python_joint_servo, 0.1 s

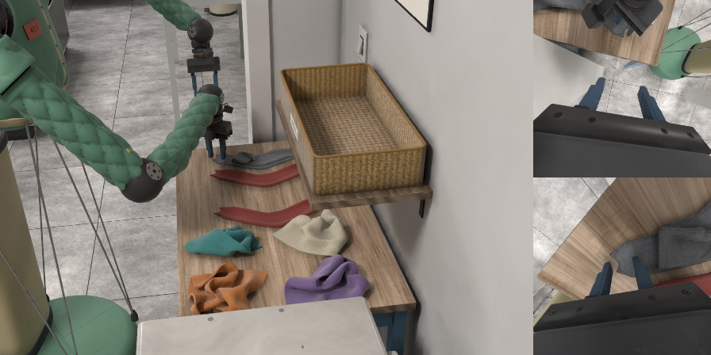R joints 40 0 -78 87 36 -95 7, 553 283 797, 4 -1 -100, 95 -31 4, 36. L joints 13 85 -43 124 84 -54 -46, 507 443 951, 6 -34 -94, -98 -19 0, 59. Torso joints 856. Base. Camera 861 -1635 1871, -6 85 -52, 100 6 -3
right.servo_j([0.690, 0.000, -1.363, 1.519, 0.633, -1.659, 0.118])
right.gripper.move(0.036)
left.servo_j([0.233, 1.490, -0.745, 2.165, 1.467, -0.939, -0.811])
left.gripper.move(0.059)
torso.move(0.856)
base.move(0.000, 0.000, 0.000)

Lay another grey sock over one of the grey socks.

right.servo_j([0.688, 0.000, -1.366, 1.515, 0.628, -1.654, 0.117])
